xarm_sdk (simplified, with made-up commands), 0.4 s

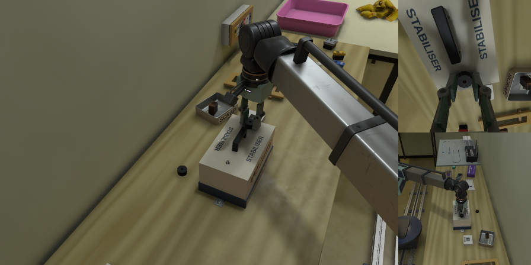R 673 -503 121, 0 0 -100, 97 -23 0, 25. Camera 488 101 639, 37 -65 -67, -88 -47 -3
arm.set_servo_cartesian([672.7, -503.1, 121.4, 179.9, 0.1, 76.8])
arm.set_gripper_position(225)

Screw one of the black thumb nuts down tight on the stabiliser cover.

arm.set_servo_cartesian([672.6, -503.2, 121.5, 179.9, 0.1, 18.1])
arm.set_gripper_position(0)
